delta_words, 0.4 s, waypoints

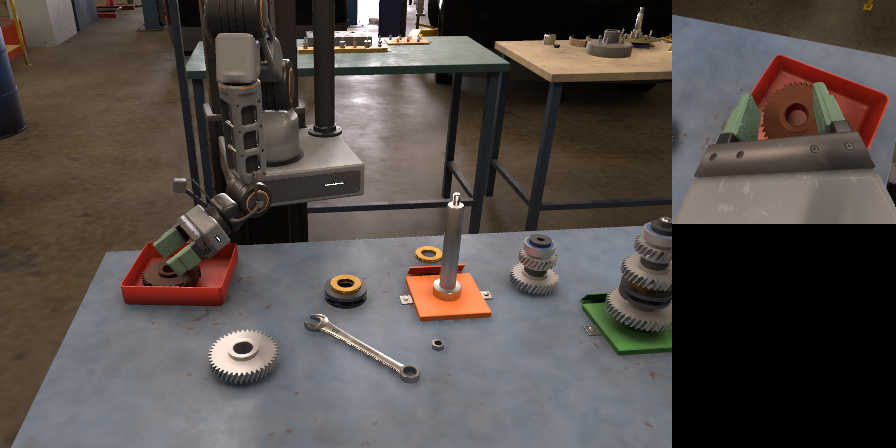R -310 568 941, -75 44 -49, -55 -1 83, 65. Base. Camera 636, 0 47 88, 100 0 0

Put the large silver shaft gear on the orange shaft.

R right 106 up 25 near 118 ccw 11 B500500500
